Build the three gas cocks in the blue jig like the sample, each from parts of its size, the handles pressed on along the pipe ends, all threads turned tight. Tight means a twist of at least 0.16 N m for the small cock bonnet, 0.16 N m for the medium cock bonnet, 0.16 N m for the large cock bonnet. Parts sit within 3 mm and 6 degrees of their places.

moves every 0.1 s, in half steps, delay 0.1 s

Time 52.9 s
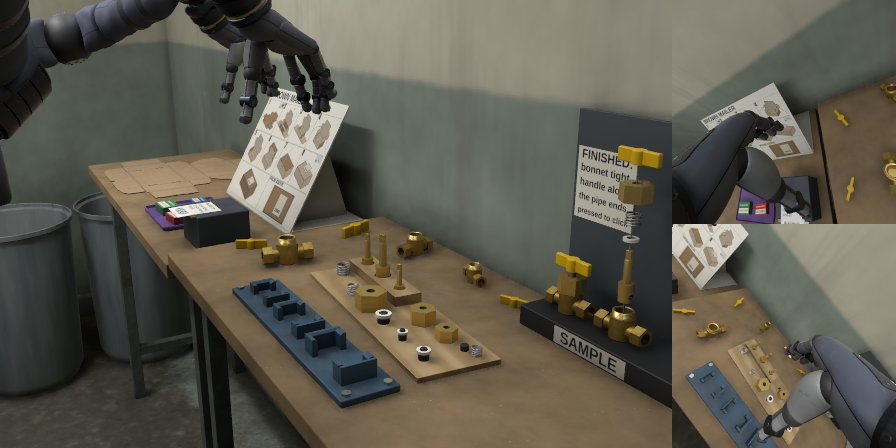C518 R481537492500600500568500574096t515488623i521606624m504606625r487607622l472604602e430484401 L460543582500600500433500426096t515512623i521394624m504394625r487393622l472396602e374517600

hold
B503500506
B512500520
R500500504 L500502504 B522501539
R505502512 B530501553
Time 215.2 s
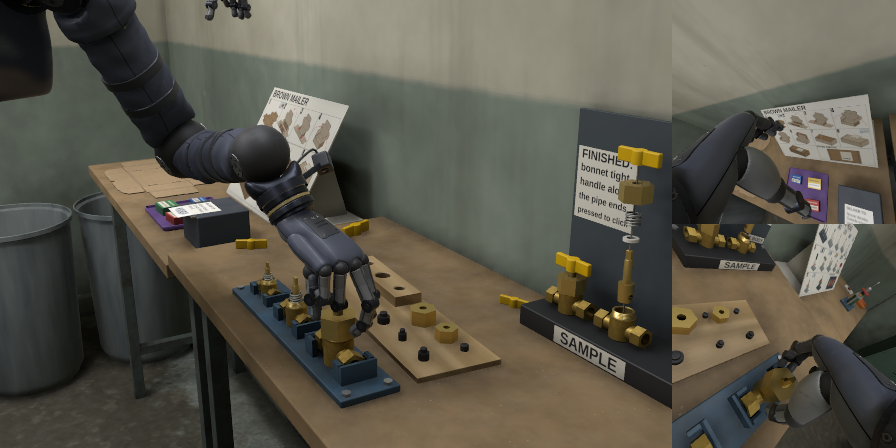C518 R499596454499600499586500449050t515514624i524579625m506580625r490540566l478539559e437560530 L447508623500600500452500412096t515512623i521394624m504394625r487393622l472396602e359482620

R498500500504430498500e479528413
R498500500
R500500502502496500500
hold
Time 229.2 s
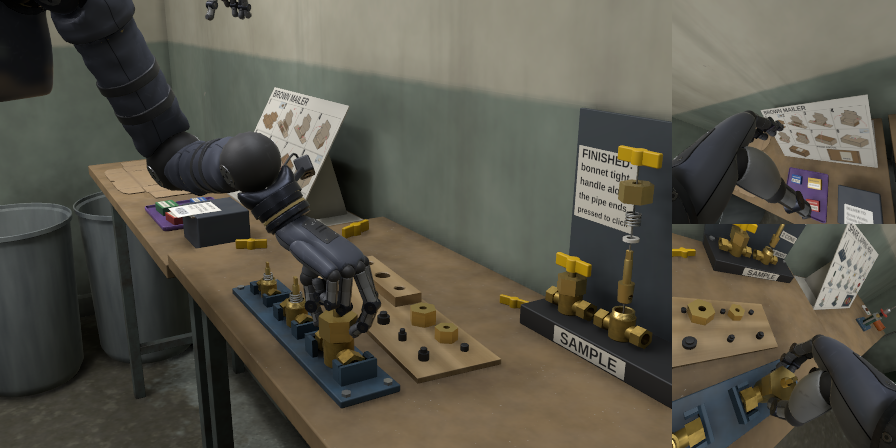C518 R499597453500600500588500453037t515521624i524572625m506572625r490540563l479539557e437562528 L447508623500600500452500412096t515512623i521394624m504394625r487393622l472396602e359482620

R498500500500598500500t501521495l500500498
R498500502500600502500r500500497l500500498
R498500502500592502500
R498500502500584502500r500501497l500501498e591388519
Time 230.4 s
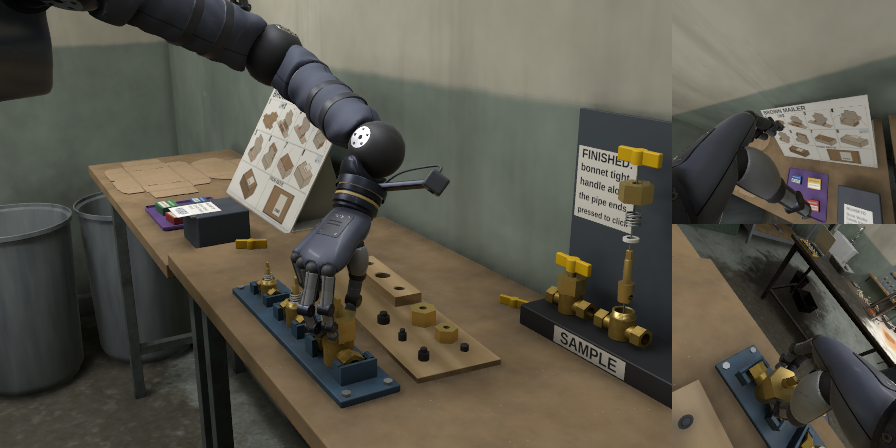C518 R500597453501600499433500426036t510521624i525570625m507574625r490542557l478542551e476523540 L447508623500600500452500412096t515512623i521394624m504394625r487393622l472396602e359482620

R500500502500558500500t510521495i498490498m499486496r500501499e533488452
R502498498500534500500t511521495m500491497
R504498496502514500500t513521495i497488497m500493498
hold
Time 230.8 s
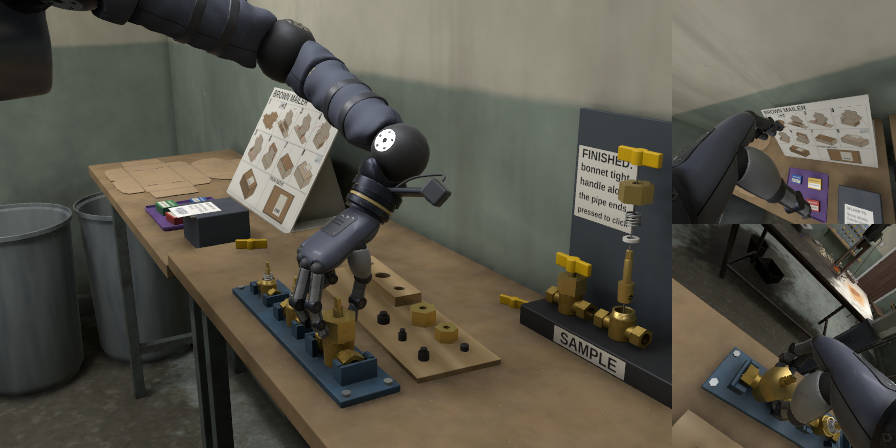C518 R499597454500600500412500452033t508522623i526571625m506569625r490543556l478542551e482521532 L447508623500600500452500412096t515512623i521394624m504394625r487393622l472396602e359482620

Rt515521495i496487497
hold
Rt516521495
hold
Rt518521495
R502498496500504498500
R502500496500514498500
R502500496500522500500
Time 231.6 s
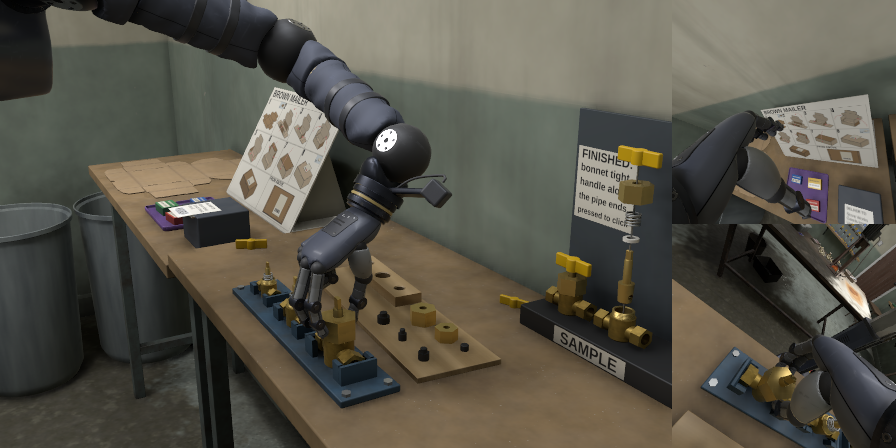C518 R499597454500600500412500452033t509522624i525571626m506569625r490543556l478542551e482521531 L447508623500600500452500412096t515512623i521394624m504394625r487393622l472396602e359482620

R504498496500518500500
hold
hold
Ri496485496
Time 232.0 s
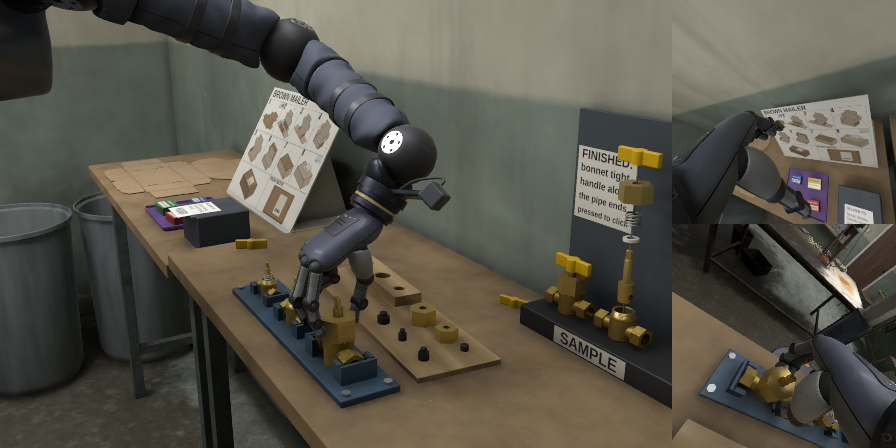C518 R499597454499600500408499461033t508522623i525572626m506569625r490543556l478542551e483521529 L447508623500600500452500412096t515512623i521394624m504394625r487393622l472396602e359482620

hold
R502500494
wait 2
Rt513515497i497489497m500495498
Rt504504500i499497500m500499500
Rt500499500i500501500m500501500
Rt501498500i500502500m500502500
Rt501497500i500503500m500503500
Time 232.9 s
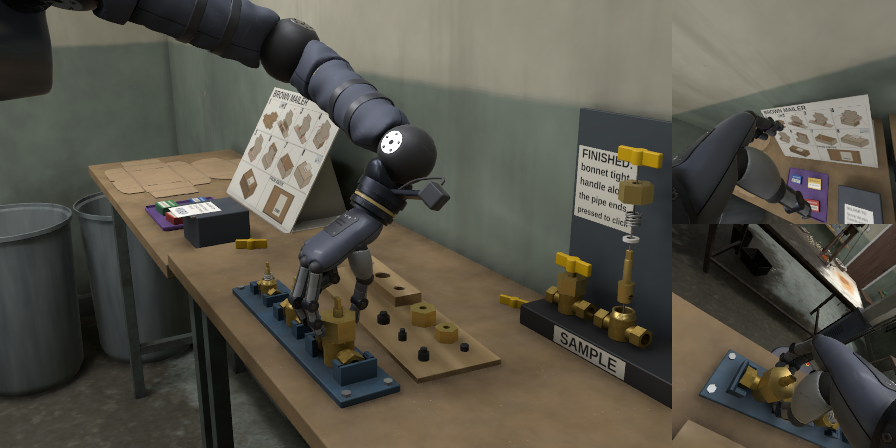C518 R499597454499600500408499461036t507521623i525573626m506570625r490543556l478542551e483521529 L447508623500600500452500412096t515512623i521394624m504394625r487393622l472396602e359482620

Rt502496500i500505500m500505500r500500501
Rt505492501i499508500m500510500r500497503l500499501
Rt508492501i499506500r500498506l501498505
Rt506496500i499503499m501505500r500499504l500498504
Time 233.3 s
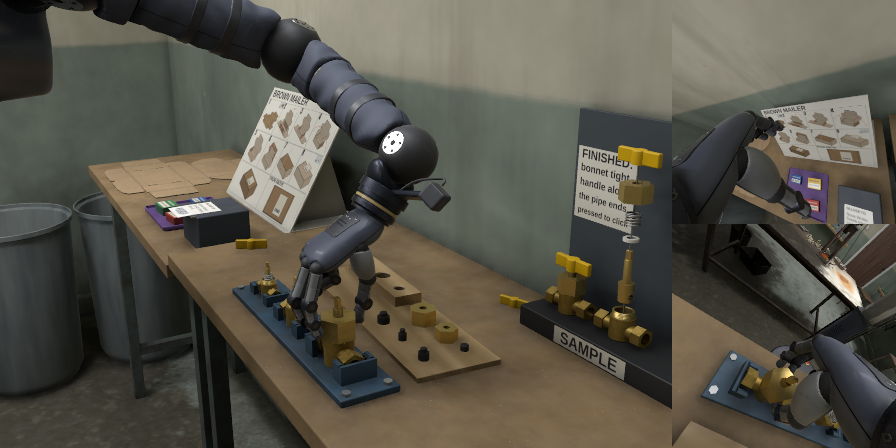C518 R499597454500600500407500462047t509516624i525578626m506576625r490542557l478542551e483521528 L447508623500600500452500412096t515512623i521394624m504394625r487393622l472396602e359482620

Rt503500500r500500506l501498506
hold
Rr500500504l501500504
R500494500l500500502
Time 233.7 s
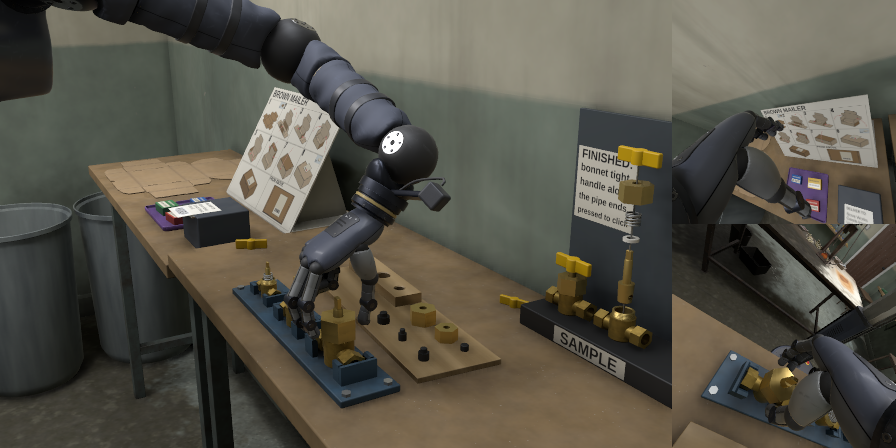C518 R499597454500600500407500462054t514512624i524581625m507581625r490540563l478539557e484521528 L447508623500600500452500412096t515512623i521394624m504394625r487393622l472396602e359482620

R500476500i500499500l500500501
R500458500
R498448502
R500448502500498500500
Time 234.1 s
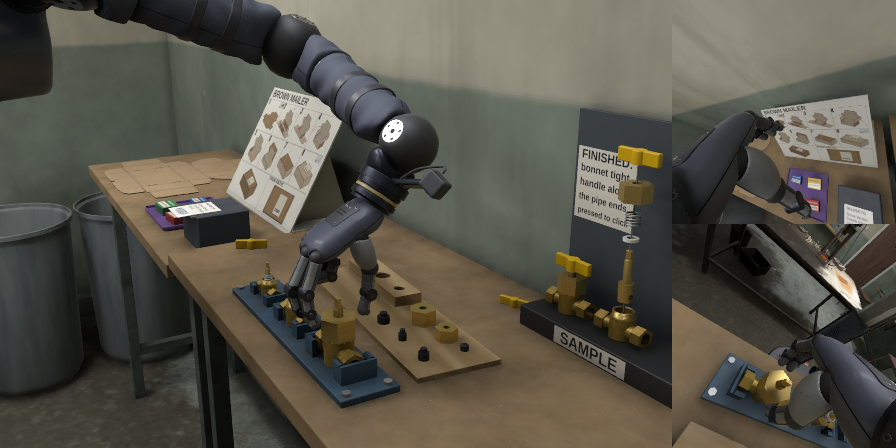C518 R499592453500600500407500462054t514512624i524581625m507581625r490540566l478539559e484518530 L447508623500600500452500412096t515512623i521394624m504394625r487393622l472396602e359482620

R506452502500486500500
R510462503500472500500e492480531
R517484509500456500500e484490537
R523502511500444500500
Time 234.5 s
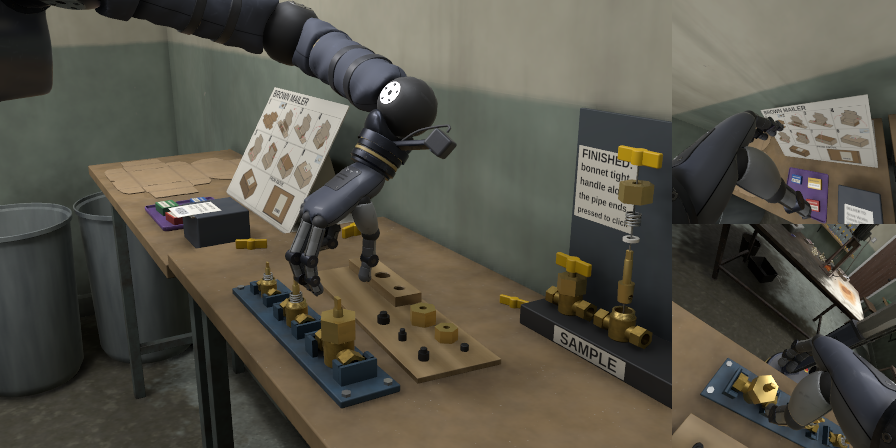C518 R501582454500600500412500452054t514512624i524581625m507581625r490540566l479539559e483514534 L447508623500600500452500412096t515512623i521394624m504394625r487393622l472396602e359482620

R525508511500440500500
R525508511500440500500
R525510509500440500500
R523510509498440500500e476500531
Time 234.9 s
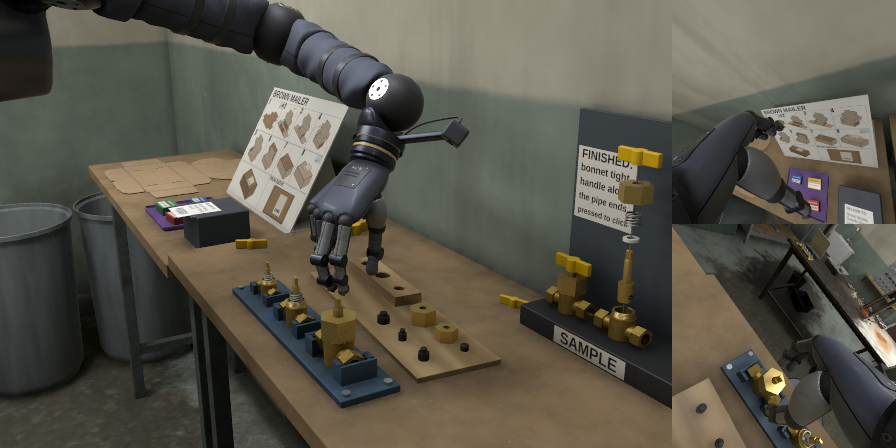C518 R506583457500600501441500420054t514512624i524581625m507581625r490540566l479539559e477515543 L447508623500600500452500412096t515512623i521394624m504394625r487393622l472396602e359482620

R523508511498440498500
R525508511500440498500
R523510511500440500500
R523510511500440500500
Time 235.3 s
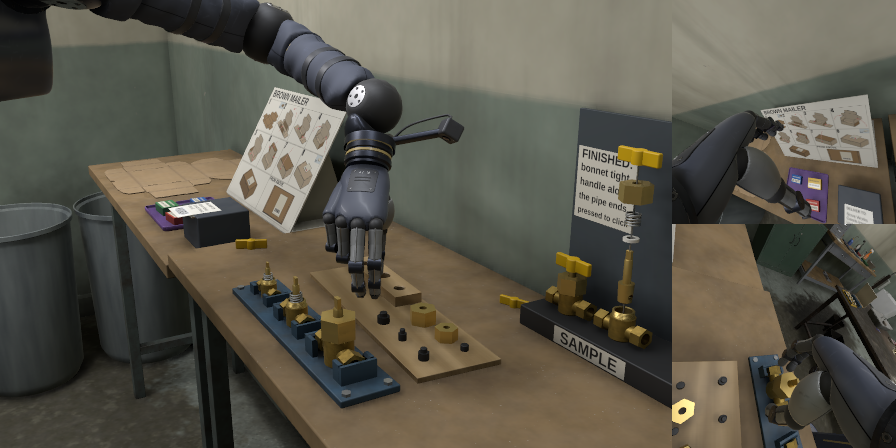C518 R511585459500600500482500402054t514512624i524581625m507581625r490540566l479539559e473515548 L447508623500600500452500412096t515512623i521394624m504394625r487393622l472396602e359482620

R525508511500440500500
R525508509500438500500
R523508509500438500500
R523508511500440500500
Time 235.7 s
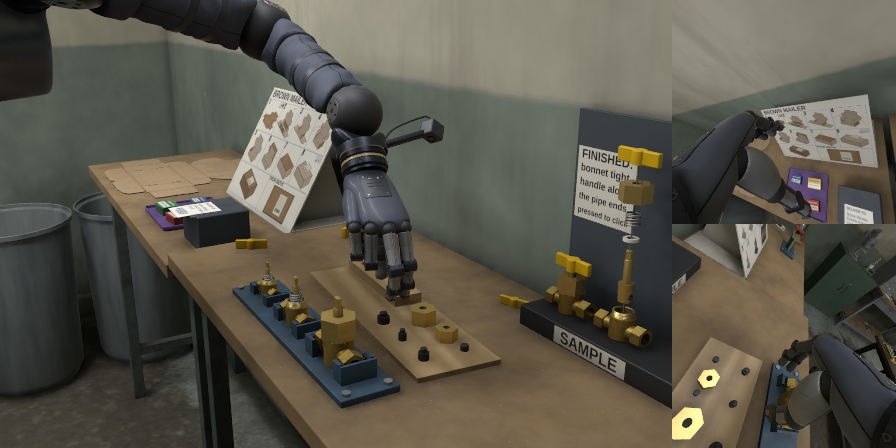C518 R516587461500600500522500402054t514512624i524581625m507581625r490540566l479539559e471514550 L447508623500600500452500412096t515512623i521394624m504394625r487393622l472396602e359482620

R525508511500440500500
R525510511500438500500
R525510509500438498500
R525508511500438498500
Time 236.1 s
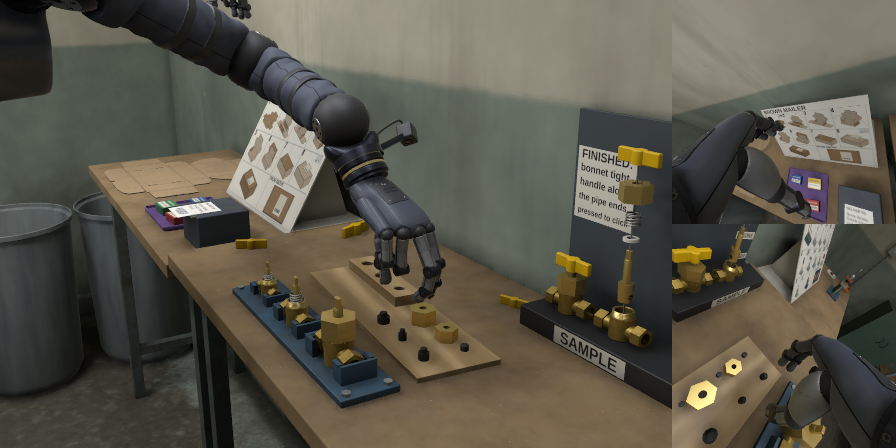C518 R521589463499600500567500426054t514512624i524581625m507581625r490540566l479539559e466528548 L447508623500600500452500412096t515512623i521394624m504394625r487393622l472396602e359482620

R525508511500438500500
R525510511502440500500
R525510511502440500500
R525510511502440500500
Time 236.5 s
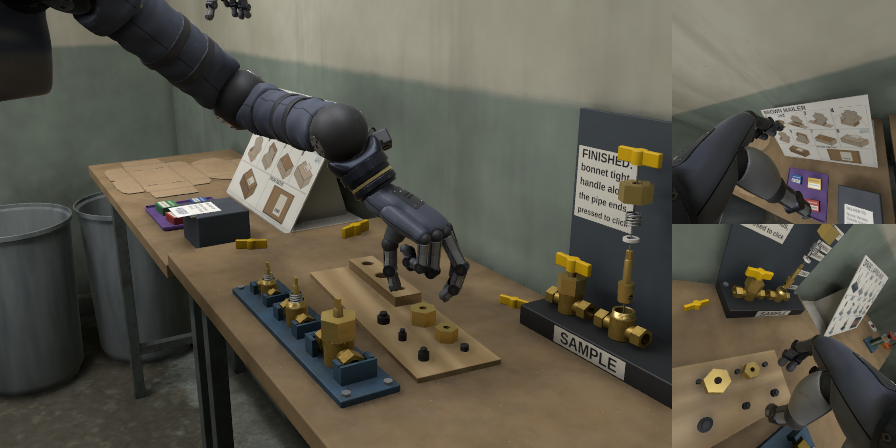C518 R527591466500600499593500464054t514512624i524581625m507581625r490540566l479539559e462541539 L447508623500600500452500412096t515512623i521394624m504394625r487393622l472396602e359482620

R525508509502440500500e507532442
R523510509500440500500e511524439
R523518509500440500500e511522439
R521526509502448500500
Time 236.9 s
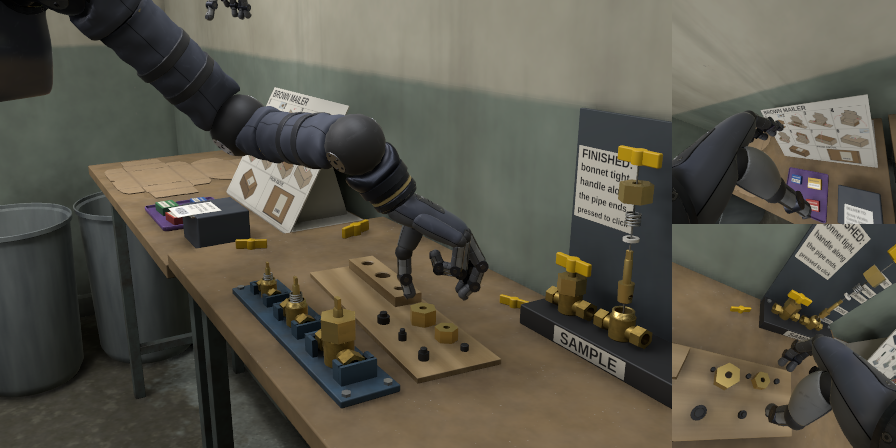C518 R532593468499600500600501503054t514512624i524581625m507581625r490540566l479539559e463549526 L447508623500600500452500412096t515512623i521394624m504394625r487393622l472396602e359482620

R514536505502468498500
R506540502500486498500
R500526500500496500500
R498508500
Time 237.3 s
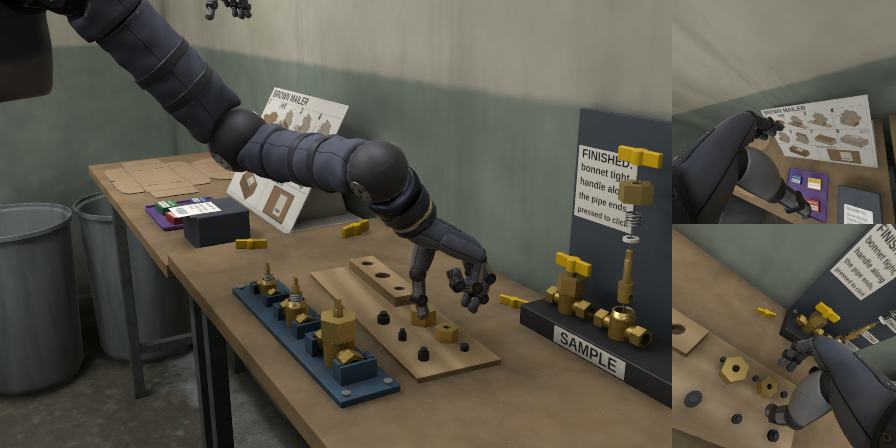C518 R535600469500600500594500535054t514512624i524581625m507581625r490540566l479539559e463552517 L447508623500600500452500412096t515512623i521394624m504394625r487393622l472396602e359482620

hold
hold
R500512500
R500526502500502500500
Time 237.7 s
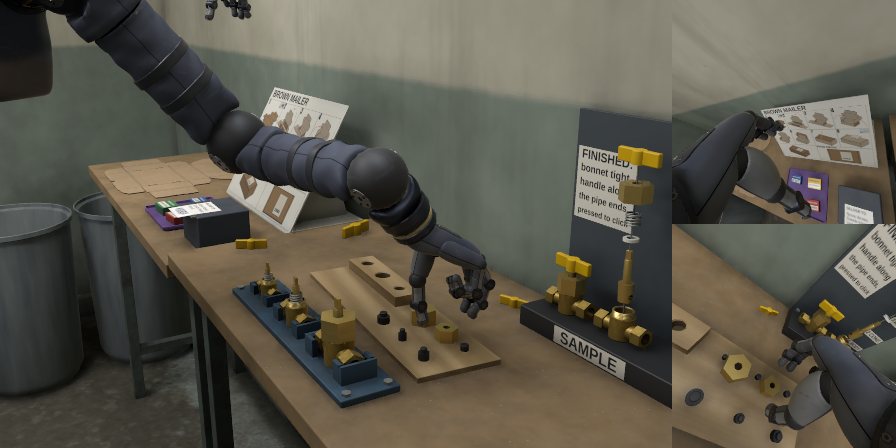C518 R535602469500600500594500535054t514512624i524581625m507581625r490540566l479539559e463553517 L447508623500600500452500412096t515512623i521394624m504394625r487393622l472396602e359482620

R498530502
R498526502500502500500
R500514502
R500504502
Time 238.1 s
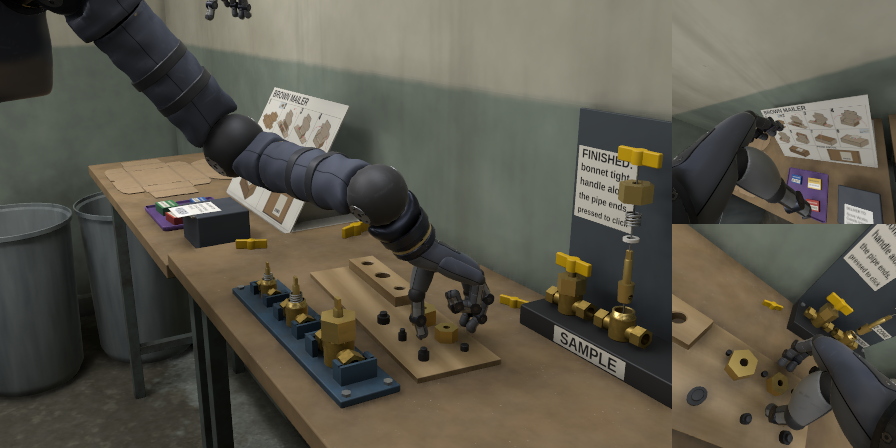C518 R535608470500600500594500534054t514512624i524581625m507581625r490540566l479539559e462554516 L447508623500600500452500412096t515512623i521394624m504394625r487393622l472396602e359482620

R500500500
hold
Rt501505500i500496500m500496500
Ri500495500m500495500
Rt500505500m500495500
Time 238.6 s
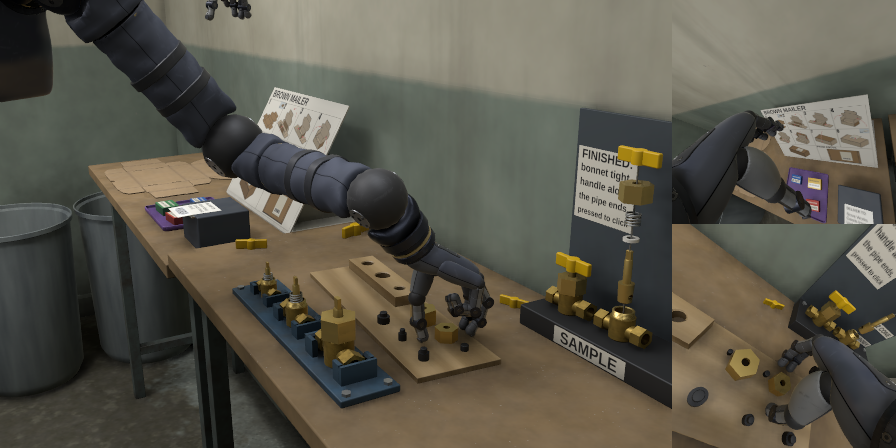C518 R535608470500600500594500534052t515513624i524580625m507580625r490540566l479539559e461554516 L447508623500600500452500412096t515512623i521394624m504394625r487393622l472396602e359482620

Rt500504500i500496500m500495500
Rt500504500i500496500m500495500
Rt500504500i500496500m500495500
Rt500504500i500496500m500495500
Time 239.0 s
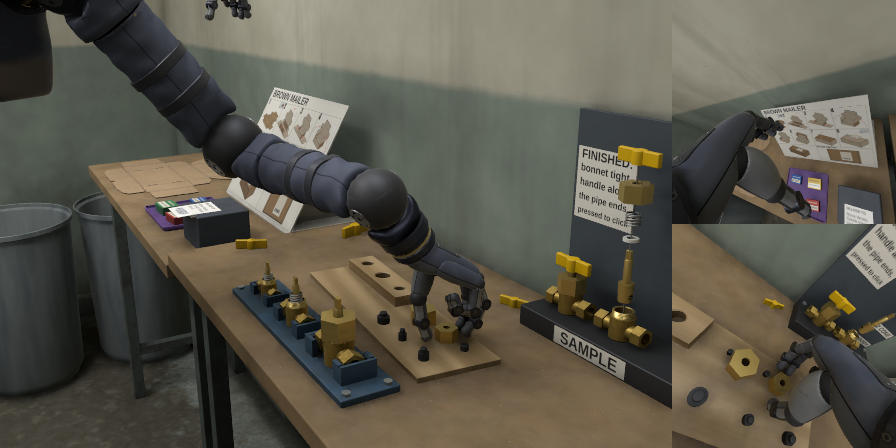C518 R535608470500600500594500534038t515520624i524573625m507573625r490540566l479539559e461554516 L447508623500600500452500412096t515512623i521394624m504394625r487393622l472396602e359482620

Rt500504500i500496500m500495500
Rt500504500i500496500m500495500
Rt500504500i500496500m500495500
Rt500504500i500496500m500495500
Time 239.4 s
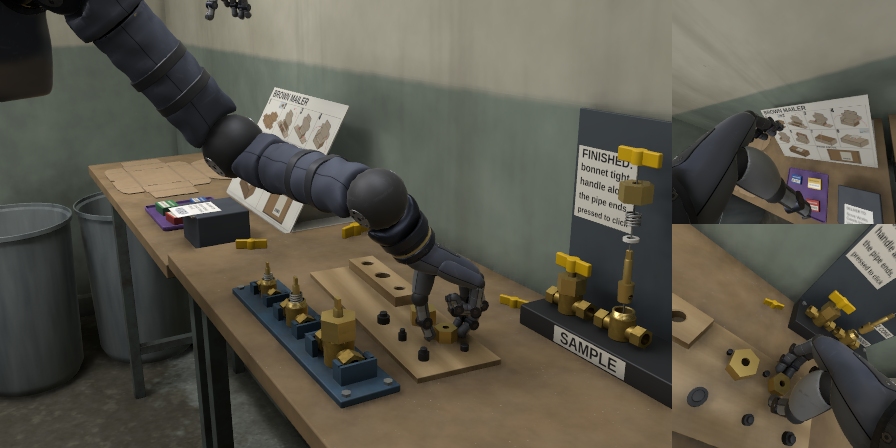C518 R535608470500600500594500534030t515524624i524569625m507567625r490540566l479539559e461554516 L447508623500600500452500412096t515512623i521394624m504394625r487393622l472396602e359482620

Rt500504500i500496500m500495500
Rt500499500i500496500m500501500
Ri499496501m500501500
Rt500509498i499498499m499496498
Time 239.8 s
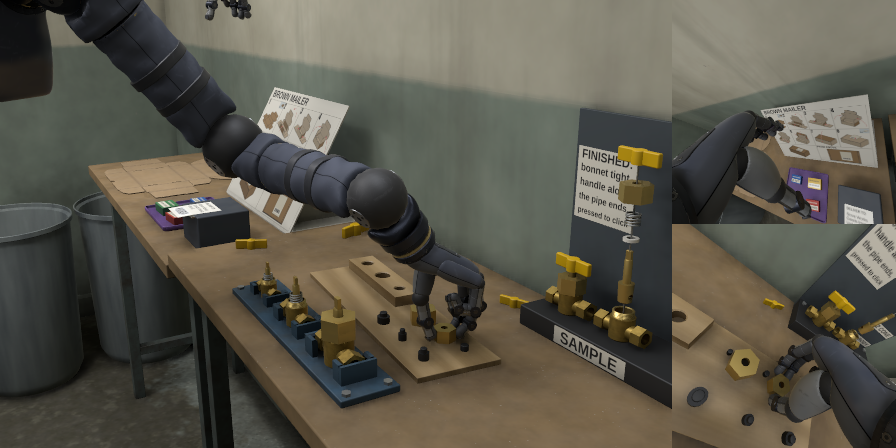C518 R535608470500600500594500534025t515524625i524564625m507565626r490540566l479539559e461554516 L447508623500600500452500412096t515512623i521394624m504394625r487393622l472396602e359482620

Rt501518496i499496498m499491497r500500497l501500497
R500496500t501515497i499497498m500493498
R500482500t501514496i499494498r500500497
R498466500500498500500t501514496m500492497r500500497l501501497e508490508
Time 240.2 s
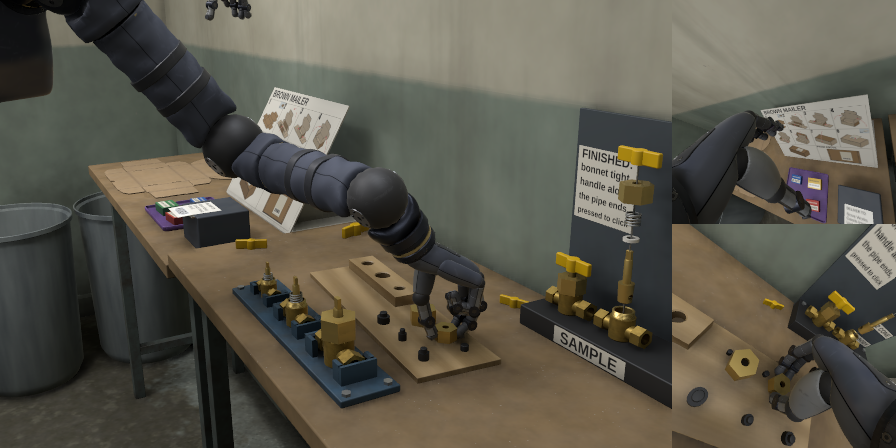C518 R535608470500600500594500534022t515527624i524565625m506564625r490540563l479539557e461554516 L447508623500600500452500412096t515512623i521394624m504394625r487393622l472396602e359482620

R490462507500484500500e508492502
R483466511502468500500r500500497
R473478516502456500500t501515496i499493498m499491496r500501497l500500498
R469488518502446500500t501517495i499492498m499490496l500500498
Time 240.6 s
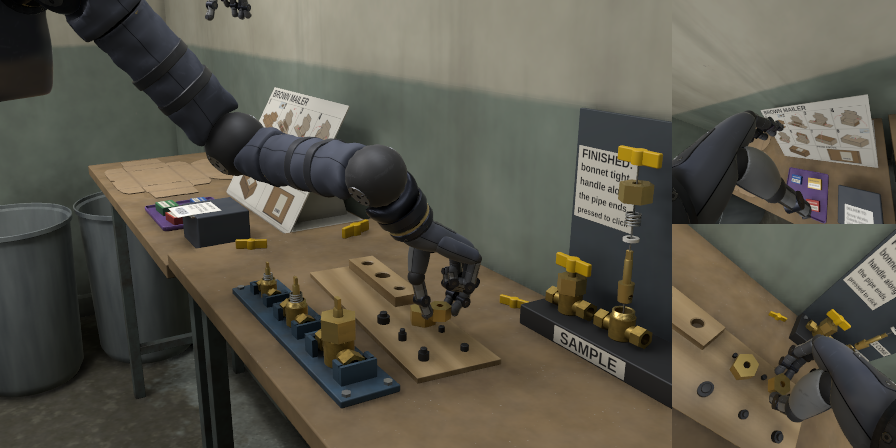C518 R533600472500600500587500549022t516528624i524565625m506564625r490540560l479540554e462553516 L447508623500600500452500412096t515512623i521394624m504394625r487393622l472396602e359482620

R467496520502440502500t501519494i499491497m500489495r500501497l500500498
R467496520504440502500t501520494m500489496l500501498
R467496520504440502500e496508468
R467494520502442502500i498492498r499501499e498506472
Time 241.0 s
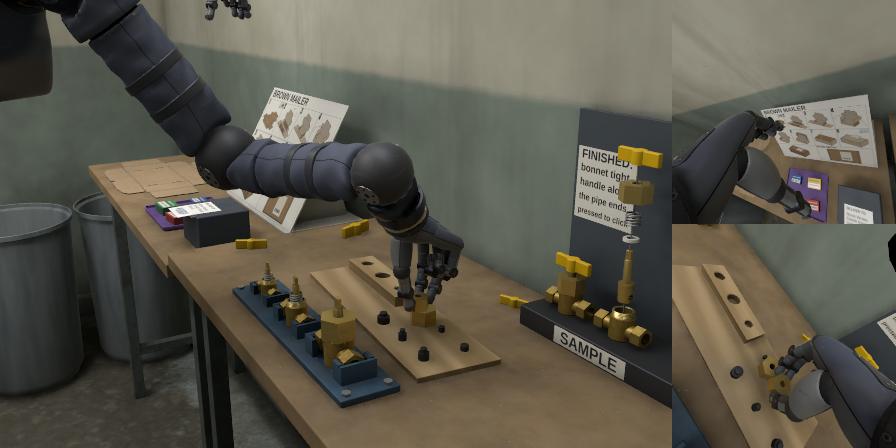C518 R525599476499600502558499582021t516528624i524564625m506564625r490541557l479541552e460557508 L447508623500600500452500412096t515512623i521394624m504394625r487393622l472396602e359482620

R469494520502444502500e492508470
R473494518502448500500t500519494r500501499l500501500e462528428
R473494518502446500500t499514496i499494498m500491496r500501499e435536381
R465498520502442504500t500516495i499493498m500490496e441520369
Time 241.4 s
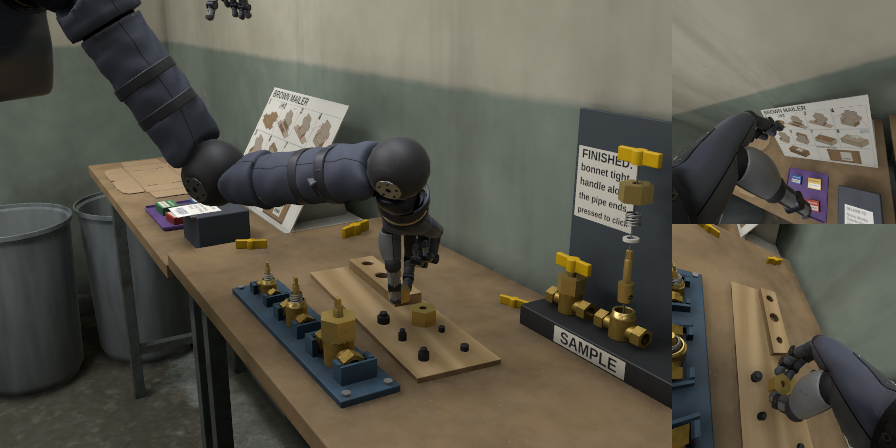C518 R519598480498600501519499598021t516528624i524564625m506564625r490542556l478541551e457560499 L447508624500600500452500412096t515512623i521394624m504394625r487393622l472396602e359482620

R463498522504442504500t500518495i499492498m500489496e461498384
R465496522504442504500t500520494e479486403
R467496524502442504500m500489495e491478416
R467496524502442502500i498492497e500472428
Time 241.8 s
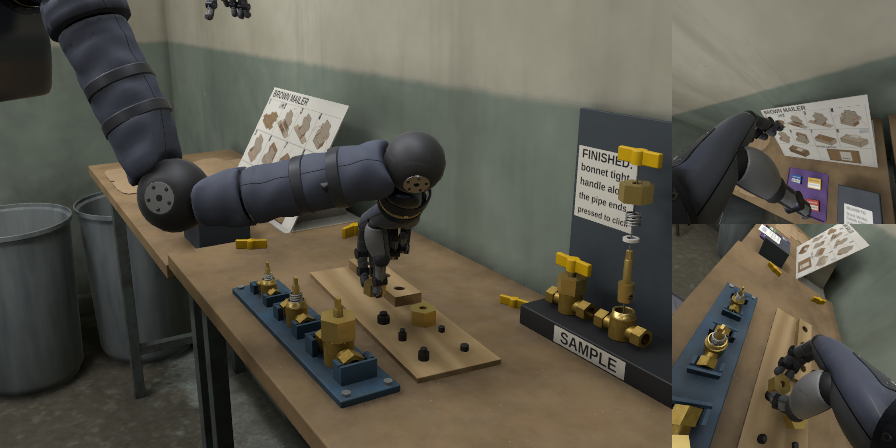C518 R511597484495600501475498597021t516528624i524564625m506564626r490543556l478542551e448561473 L447508623500600500452500412096t515512623i521394624m504394625r487393622l472396602e359482620

R467494524502442502500e509466437
R467494522502442502500e515464445
R467494522502442502500e522462455
R469494524500442502500e526462462
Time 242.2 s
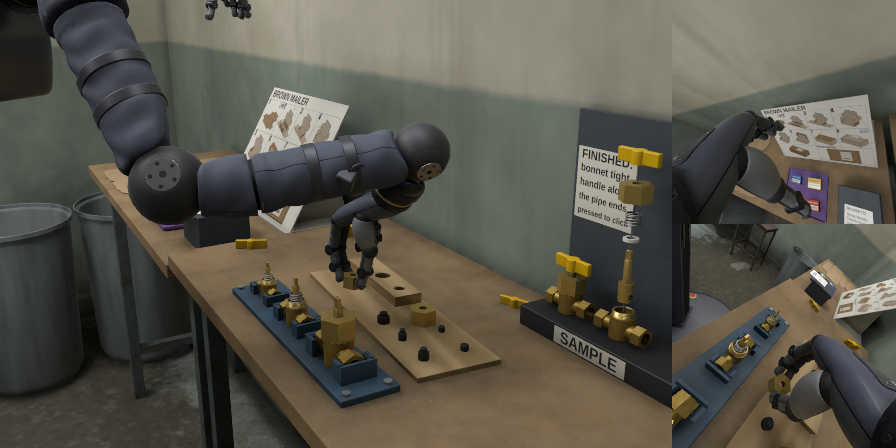C518 R503596489493600498435497576021t516528624i524563625m506564625r490543556l478542551e450554459 L447508623500600500452500412096t515512623i521394624m504394625r487393622l472396602e359482620

R469494524500442502500e532456464
R467494524500442502500e538448464
R467494522500442502500e544440465
R467494522500442502500e551434473
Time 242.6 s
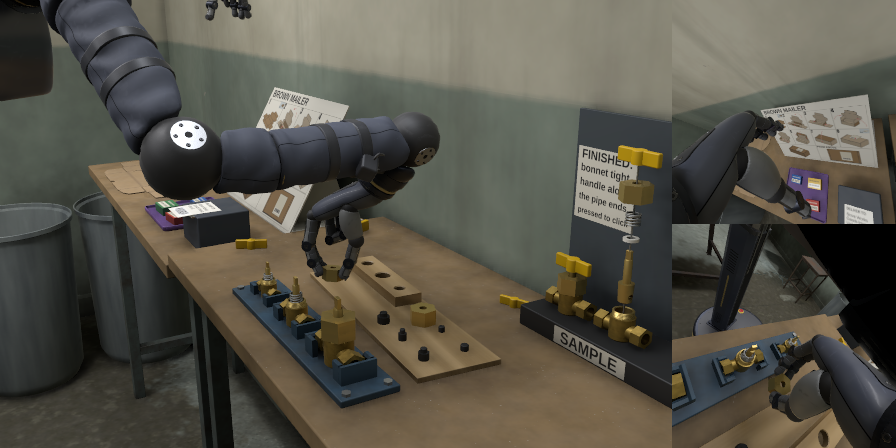C518 R496595493494600494409497541021t516528624i524563625m506563625r490543556l478542551e456545451 L447508623500600500452500412096t515512623i521394624m504394625r487393622l472396602e359482620

R467494522500440502500e557430485
R467494524500440502500e562426497
R465494524498442502500e565426508
R465494524498442502500e563428521
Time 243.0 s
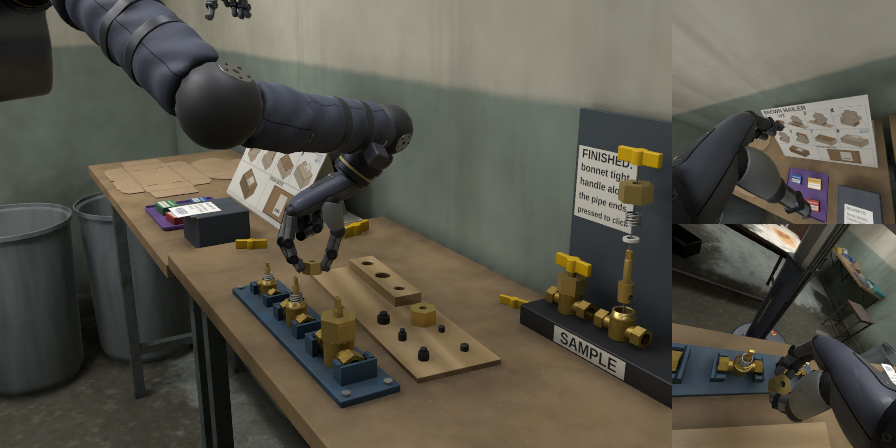C518 R489594498496599491400495496021t516528624i524563625m506563625r490543556l478542551e468529448 L447508623500600500452500412096t515512623i521394624m504394625r487393622l472396602e359482620

R467494524500442502500e558436531
R467494522500442500500e542464534
R465494520498442500500e528488534
R465494520498442500500e522500537
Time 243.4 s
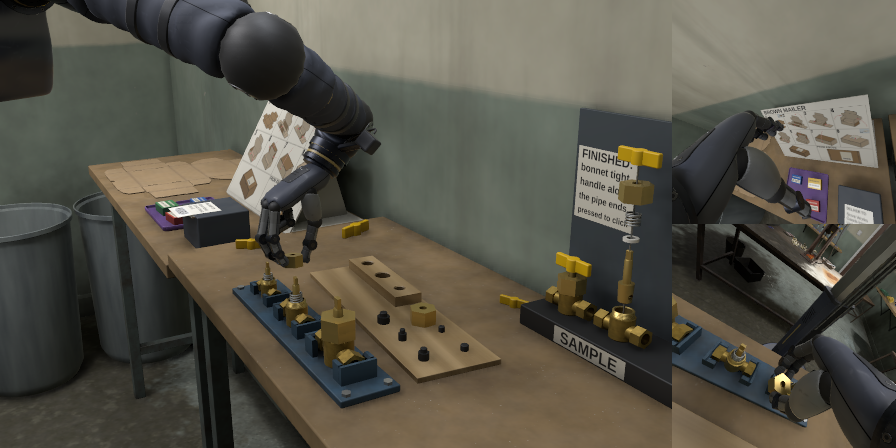C518 R482593502499599489409495458021t516528624i524563625m506563625r490543556l478542551e480517454 L447508623500600500452500412096t515512623i521394624m504394625r487393622l472396602e359482620

R467494522498442500500e522500537
R467496520498444500500e518504537
R473496516498454500500e514504531
R479498511498466502500e509506524
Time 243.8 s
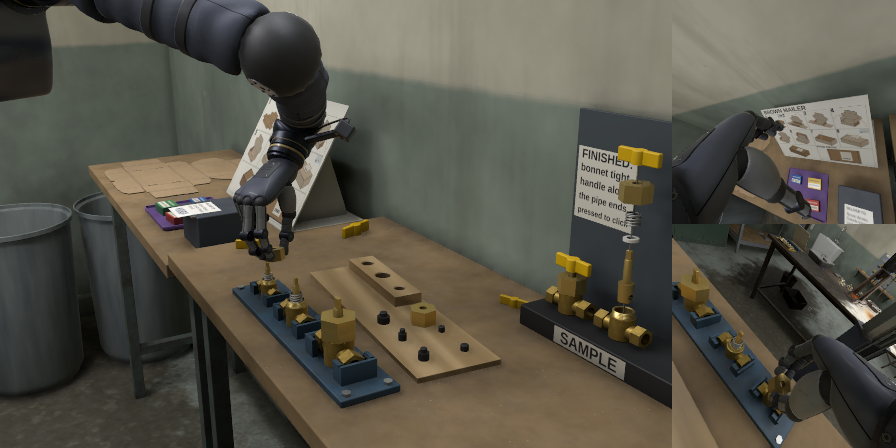C518 R475592507506599488439494421021t516528624i524563625m506563625r490543556l478542551e485517462 L447508623500600500452500412096t515512623i521394624m504394625r487393622l472396602e359482620

R486498507500482502500t499519494i499493498e505504514
R494498502500494500500t498513497i499496499m500491497
hold
hold
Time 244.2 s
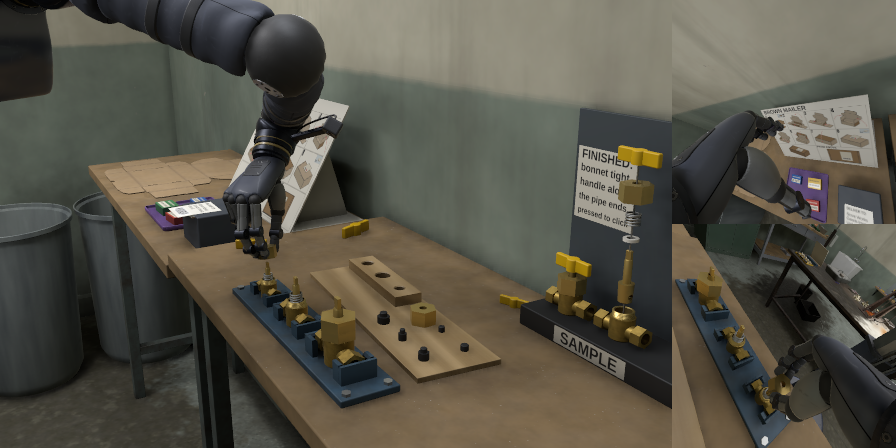C518 R472591508507599488449493414021t515527624i524564625m507564625r490543556l478542551e486518465 L447508623500600500452500412096t515512623i521394624m504394625r487393622l472396602e359482620

R500508500500496500500t500514496
R500514500500490502500
R500518500500488502500
R500518500498488502500e501508510
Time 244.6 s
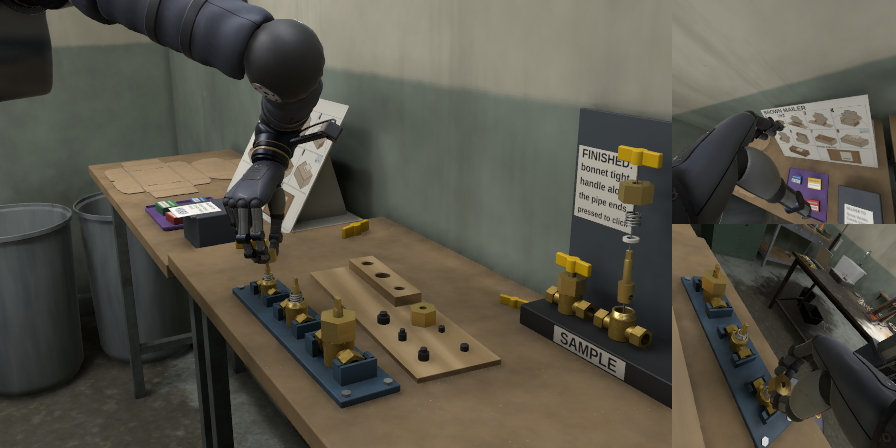C518 R472593508506599488454493412021t514528624i524564625m507564626r490543556l478542551e485519466 L447508623500600500452500412096t515512623i521394624m504394625r487393622l472396602e359482620

R500516500498490500500e503504510
R500514500500492500500e502502508
R500510500500494500500
R500506500
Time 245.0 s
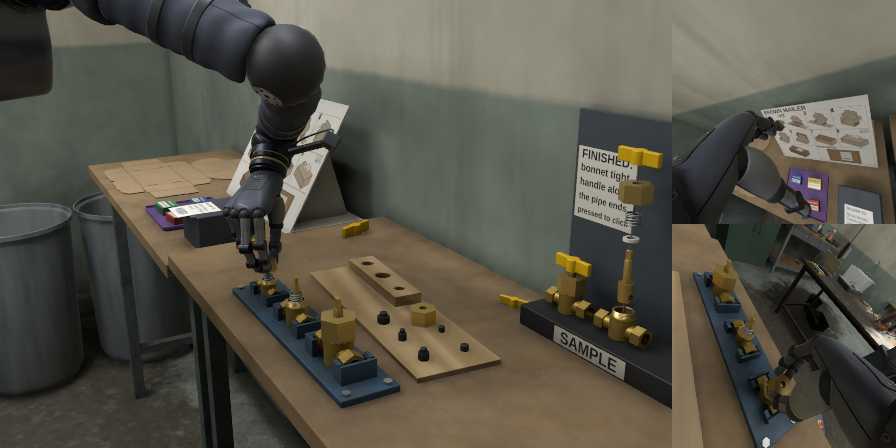C518 R472597508507599488460492409021t514528624i524564625m507564626r490543556l478542551e486521468 L447508623500600500452500412096t515512623i521394624m504394625r487393622l472396602e359482620

R500504498
hold
R500502498
hold
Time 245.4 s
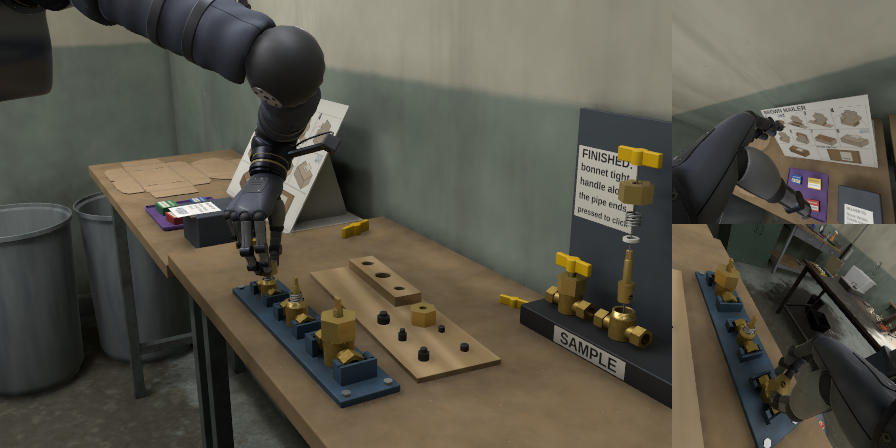C518 R473598507507599488461492408021t514528624i524564625m507564626r490543556l478542551e486521468 L447508623500600500452500412096t515512623i521394624m504394625r487393622l472396602e359482620

R498504502
R498508504t501514496m499490496
R498508502
R500506500
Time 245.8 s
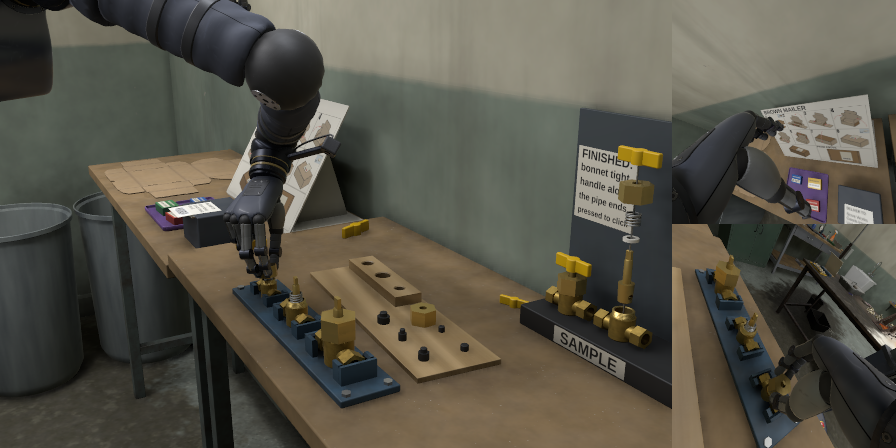C518 R472599508507599488461492409021t515528624i524564625m506564626r490543556l478542551e485522468 L447508623500600500452500412096t515512623i521394624m504394625r487393622l472396602e359482620

hold
R500502496
R502502494504500502500
R504502494508500506500
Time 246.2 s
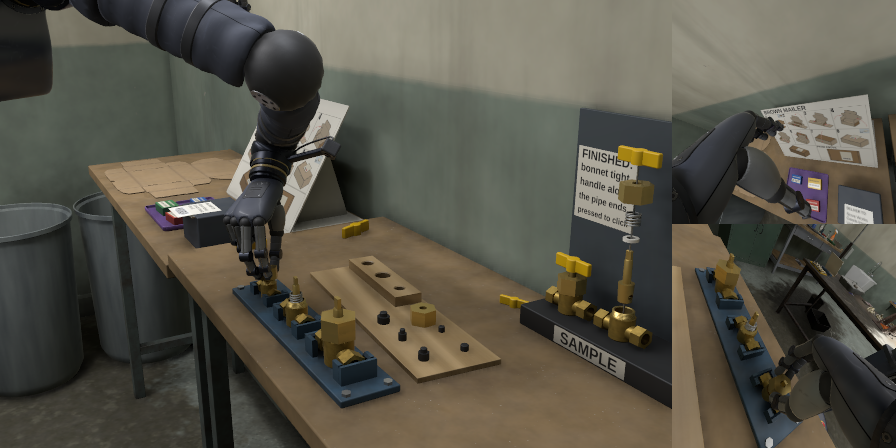C518 R472600508507599488460492409021t515528624i524564625m506564625r490543556l478542551e485522468 L447508623500600500452500412096t515512623i521394624m504394625r487393622l472396602e359482620

R502502496514500507500t501516496i499494499m500490496
R500504498516500507500t501515496i499495499
R500506500512500505500t501517495i499494498m500489495
R500508500506500504500t500515496i500496499m499490496
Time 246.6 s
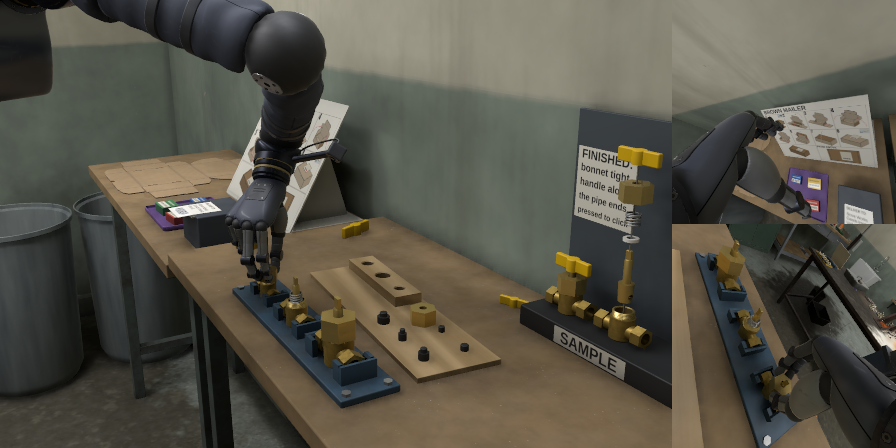C518 R473600507502600497461498408021t515528624i524563625m506563625r490543556l478542551e486517465 L447508623500600500452500412096t515512623i521394624m504394625r487393622l472396602e359482620

hold
R500504500t500517495
Rt500519494i499495498m500489495
Rt500520494m500488495
